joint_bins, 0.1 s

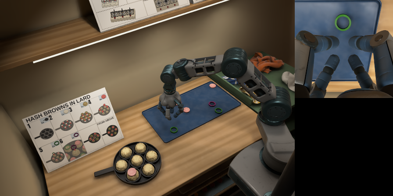R joints 30 -73 39 78 -1 63 -2, 542 235 114, 0 0 -100, 70 71 0, 30, tips 0 -24 158, 25 0 157, 0 25 157, -25 0 157. Torso joints 579. Base. Camera -227 685 1024, 69 -30 -66, -47 -88 -9

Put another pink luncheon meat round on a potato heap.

133 132 127 129 128 128 119 48 128 128 128 128 128 128 128 128 128 128 128 128 128 128 128 128
